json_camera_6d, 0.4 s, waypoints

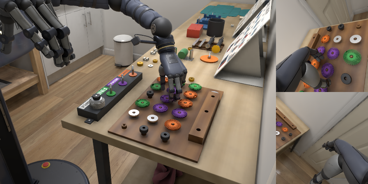R -168 -68 389, 0 86 51, 96 14 -24, 96, tips 15 -12 123, 21 106 124, 4 106 125, -13 107 122, -28 104 102. L 104 1 823, 1 86 51, -35 -48 80, 64, tips 15 -8 124, 24 -86 125, 6 -87 126, -10 -40 66, -22 -39 60. Base. Camera 472, -1 -86 -51
{"right": {"position": [-0.168, -0.068, 0.389], "rotation": [0.273, -0.495, 0.825, 0.962, 0.136, -0.236], "gripper": 0.096, "thumb": [0.015, -0.012, 0.123], "index": [0.021, 0.106, 0.124], "middle": [0.004, 0.106, 0.125], "ring": [-0.013, 0.107, 0.122], "little": [-0.028, 0.104, 0.102]}, "left": {"position": [0.104, 0.001, 0.823], "rotation": [-0.937, 0.184, -0.297, -0.349, -0.480, 0.805], "gripper": 0.064, "thumb": [0.015, -0.008, 0.124], "index": [0.024, -0.086, 0.125], "middle": [0.006, -0.087, 0.126], "ring": [-0.010, -0.040, 0.066], "little": [-0.022, -0.039, 0.060]}, "base": [0.000, 0.000, 0.000]}

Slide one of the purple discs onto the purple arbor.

{"right": {"position": [-0.169, -0.068, 0.389], "rotation": [0.273, -0.495, 0.825, 0.962, 0.135, -0.237], "gripper": 0.096, "thumb": [0.015, -0.012, 0.123], "index": [0.021, 0.106, 0.124], "middle": [0.004, 0.106, 0.125], "ring": [-0.013, 0.107, 0.122], "little": [-0.028, 0.104, 0.102]}, "left": {"position": [0.103, 0.005, 0.826], "rotation": [-0.937, 0.183, -0.297, -0.349, -0.481, 0.805], "gripper": 0.057, "thumb": [0.015, -0.013, 0.124], "index": [0.024, -0.081, 0.125], "middle": [0.006, -0.082, 0.126], "ring": [-0.010, -0.040, 0.066], "little": [-0.021, -0.039, 0.060]}, "base": [0.000, 0.000, -0.001]}
